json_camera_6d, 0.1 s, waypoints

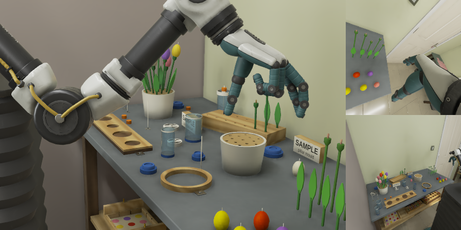R 153 -11 839, 5 98 21, 98 0 -20, 96, tips 15 -12 123, 23 106 124, 6 106 125, -10 40 66, -21 39 60. Base. Camera 523, 1 -96 -29
{"arm": {"position": [0.153, -0.011, 0.839], "rotation": [0.199, -0.214, 0.957, 0.979, -0.002, -0.204], "gripper": 0.096, "thumb": [0.015, -0.012, 0.123], "index": [0.023, 0.106, 0.124], "middle": [0.006, 0.106, 0.125], "ring": [-0.010, 0.040, 0.066], "little": [-0.021, 0.039, 0.060]}, "base": [0.000, 0.000, 0.000]}

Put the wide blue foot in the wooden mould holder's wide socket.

{"arm": {"position": [0.154, -0.019, 0.853], "rotation": [0.206, -0.233, 0.950, 0.978, 0.021, -0.206], "gripper": 0.096, "thumb": [0.015, -0.012, 0.123], "index": [0.023, 0.106, 0.124], "middle": [0.006, 0.106, 0.125], "ring": [-0.010, 0.039, 0.067], "little": [-0.021, 0.038, 0.060]}, "base": [0.000, 0.000, 0.000]}
